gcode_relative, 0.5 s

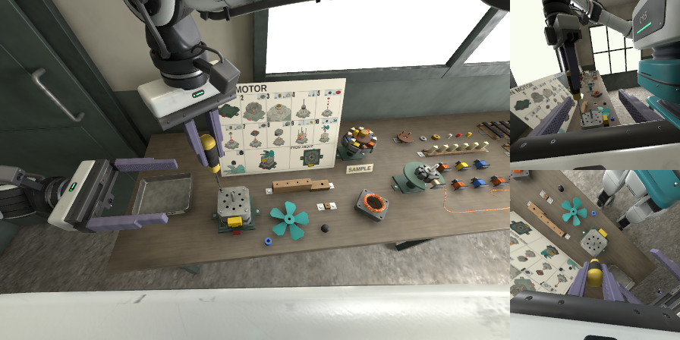R 400 89 1058, 0 0 -100, -62 78 0, 28. L 330 174 1038, 8 -100 -5, -100 -8 0, 112. Base. Head -1 54. Camera 143 -1 1353, 59 -1 -81, -2 -100 0

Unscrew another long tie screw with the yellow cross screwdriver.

T1 G91 G1 X-1.0 Y0.7 Z-1.4 A0.1 B-0.1 C-60.8 S0.0
